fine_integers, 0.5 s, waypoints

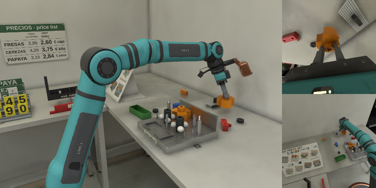R 833 311 103, 35 -12 -93, 32 95 0, 31. Camera 341 -631 446, 7 95 -32, 100 -9 -3
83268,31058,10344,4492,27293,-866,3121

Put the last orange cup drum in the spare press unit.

68590,19230,17573,2456,27478,-437,2125
